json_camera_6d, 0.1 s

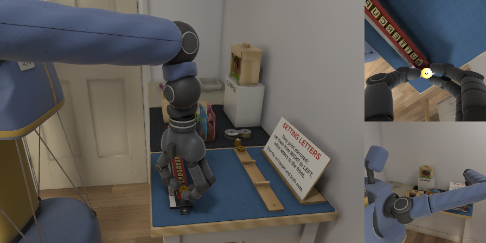R 1 175 687, 0 91 41, 81 24 -53, 17, tips 0 -21 158, 15 19 160, -15 19 160. Base. Camera 481, 0 -91 -41
{"arm": {"position": [0.001, 0.175, 0.687], "rotation": [0.580, -0.335, 0.742, 0.814, 0.238, -0.529], "gripper": 0.017, "thumb": [0.000, -0.021, 0.158], "index": [0.015, 0.019, 0.160], "middle": [-0.015, 0.019, 0.160]}, "base": [0.000, 0.000, 0.000]}

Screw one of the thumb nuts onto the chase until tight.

{"arm": {"position": [0.001, 0.174, 0.686], "rotation": [0.469, -0.364, 0.805, 0.883, 0.194, -0.427], "gripper": 0.024, "thumb": [0.000, -0.023, 0.158], "index": [0.015, 0.023, 0.160], "middle": [-0.015, 0.022, 0.160]}, "base": [0.000, 0.000, 0.000]}
